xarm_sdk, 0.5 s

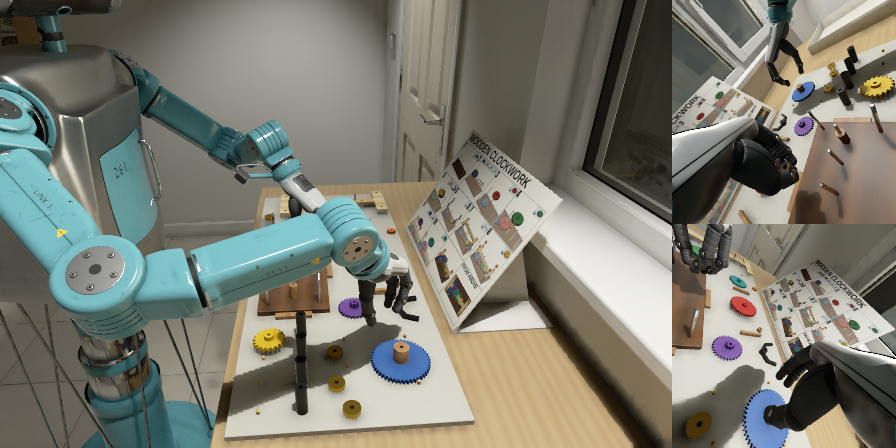R 589 -270 101, 0 2 -100, 74 68 1, 38, tips 15 20 124, 24 74 126, 6 73 125. L 476 -23 104, 2 -2 -100, -80 59 -3, 6, tips 16 -37 124, 24 -55 125, 7 -60 125. Base. Camera 480 -863 564, 5 89 -45, 100 -6 -1
right.set_servo_cartesian([589.0, -269.9, 101.4, 179.3, -0.6, 132.6])
right.set_gripper_position(336)
right.move_thumb(14.7, 20.4, 124.2)
right.move_index(23.9, 73.6, 125.7)
right.move_middle(5.9, 73.0, 124.8)
left.set_servo_cartesian([475.9, -23.4, 104.0, -178.3, 0.0, -126.4])
left.set_gripper_position(50)
left.move_thumb(15.9, -36.8, 123.8)
left.move_index(23.9, -55.3, 125.1)
left.move_middle(6.6, -59.5, 125.2)
base.move(0.0, 0.0, 0.0)

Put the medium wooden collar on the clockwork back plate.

right.set_servo_cartesian([622.8, -305.6, 74.8, 180.0, 0.0, 130.3])
right.set_gripper_position(335)
right.move_thumb(14.9, 20.9, 124.2)
right.move_middle(5.9, 73.9, 124.8)
left.set_servo_cartesian([437.3, -66.1, 103.8, -177.8, -0.4, -129.6])
left.set_gripper_position(0)
left.move_thumb(16.3, -51.2, 118.6)
left.move_index(22.7, -50.7, 123.5)
left.move_middle(6.1, -50.4, 121.3)
base.move(0.0, 0.1, 0.0)
